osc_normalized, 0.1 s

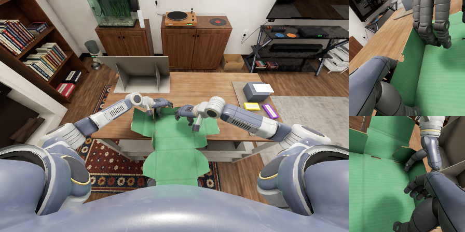R 389 -53 896, 1 1 -100, 52 86 2, 60, tips 15 9 124, 21 84 126, 4 84 125, -12 84 122, -27 87 109. L 480 52 845, -7 -25 -97, -55 82 -17, 61, tips 13 -8 125, 21 -84 126, 4 -84 125, -12 -85 122, -27 -87 110. Base. Head 0 60. Camera 74 0 1483, 51 0 -86, 0 -100 0

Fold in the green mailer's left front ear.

[-0.004, 0.000, 0.002, 0.000, 0.000, 0.000, -0.25, 0.000, 0.000, 0.000, 0.000, 0.000, 0.000, 0.000, 0.000, 0.000, 0.000, 0.000, 0.000, 0.000, 0.000, 0.000, -0.003, 0.000, 0.002, 0.000, 0.000, 0.000, -0.26, 0.012, -0.007, 0.000, 0.000, 0.000, 0.000, 0.000, 0.000, 0.000, 0.000, 0.000, 0.000, 0.000, 0.000, 0.000, 0.000, 0.000, 0.000, 0.000, 0.000]
